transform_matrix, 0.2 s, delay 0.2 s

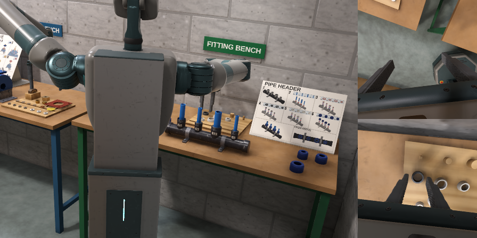R 755 -398 48, 0 0 -100, -52 -86 0, 47. L 569 448 179, 0 0 -100, 0 -100 0, 128. Base. Camera -1213 -61 717, 93 -9 -35, -6 -99 8
right matrix: 0.856 -0.517 0.004 0.755 -0.517 -0.856 0.002 -0.398 0.002 -0.003 -1.000 0.048; gripper: 0.047
left matrix: 1.000 0.000 -0.002 0.569 0.000 -1.000 -0.001 0.448 -0.002 0.001 -1.000 0.179; gripper: 0.128
base: 0.000 0.000 0.000

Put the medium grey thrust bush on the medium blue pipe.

right matrix: 0.856 -0.517 0.003 0.755 -0.517 -0.856 0.001 -0.399 0.002 -0.003 -1.000 0.033
left matrix: 1.000 0.000 -0.002 0.569 0.000 -1.000 0.000 0.448 -0.002 0.000 -1.000 0.179
